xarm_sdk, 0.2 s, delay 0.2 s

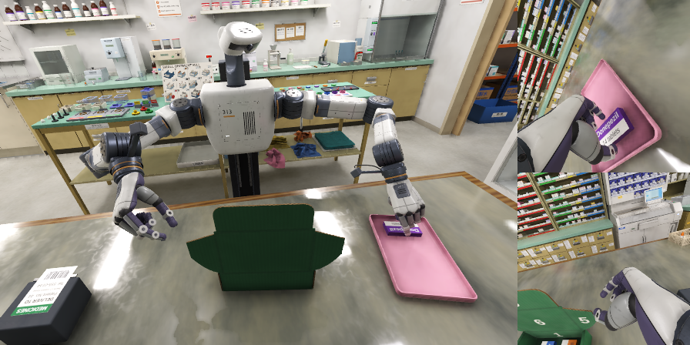R 673 -182 225, 29 69 -67, 92 -38 0, 11, tips 15 28 124, 15 65 125, 6 44 75, -10 40 66, -21 39 59. L 571 452 31, 7 33 -94, -97 23 0, 33, tips 15 -13 124, 15 -79 125, 6 -43 74, -10 -40 66, -21 -39 59. Base. Camera 1041 -15 569, -84 7 -53, 12 99 -5
right.set_servo_cartesian([673.2, -181.7, 225.3, 179.8, -48.0, 67.6])
right.set_gripper_position(101)
right.move_thumb(14.9, 28.0, 124.4)
right.move_index(15.4, 65.2, 125.2)
right.move_middle(6.4, 43.5, 74.8)
right.move_ring(-9.9, 40.1, 65.7)
right.move_little(-21.4, 39.0, 59.3)
left.set_servo_cartesian([570.9, 452.2, 30.7, 179.8, 19.7, -103.2])
left.set_gripper_position(291)
left.move_thumb(15.0, -13.3, 124.4)
left.move_index(14.9, -79.3, 125.3)
left.move_middle(6.2, -43.1, 73.6)
left.move_ring(-9.8, -40.2, 66.0)
left.move_little(-21.4, -39.2, 59.2)
base.move(0.0, 0.0, 0.0)

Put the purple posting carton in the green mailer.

right.set_servo_cartesian([673.3, -181.7, 225.1, 179.8, -48.0, 67.6])
right.set_gripper_position(99)
right.move_thumb(15.0, 27.8, 124.5)
right.move_index(15.2, 65.3, 125.2)
right.move_middle(6.5, 43.6, 74.5)
right.move_ring(-10.0, 40.0, 66.2)
right.move_little(-20.4, 39.0, 59.4)
left.set_servo_cartesian([571.4, 452.6, 19.5, 179.9, 19.7, -103.1])
left.set_gripper_position(279)
left.move_thumb(15.0, -15.0, 124.4)
left.move_index(15.0, -79.5, 125.3)
left.move_middle(6.3, -43.3, 73.1)
left.move_ring(-10.3, -40.2, 65.9)
left.move_little(-21.2, -39.1, 58.7)
base.move(0.0, -0.1, 0.0)
